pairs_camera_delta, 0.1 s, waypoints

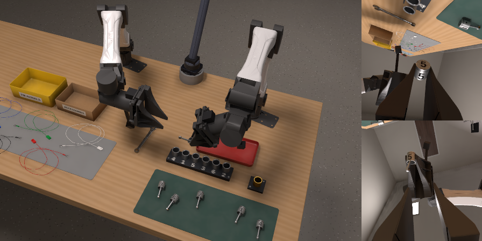R -57 5 1171, 94 30 -16, 33 -71 63, 35. L 40 63 1156, -83 23 51, -17 77 -62, 19. Camera 1017, 2 -70 -71

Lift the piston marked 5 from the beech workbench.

R: position x=+0 y=-19 z=-14 rotation rx=-3.6 ry=+3.4 rz=-5.0 | L: position x=-24 y=-30 z=+9 rotation rx=-1.8 ry=+0.6 rz=+9.4 grip=-10
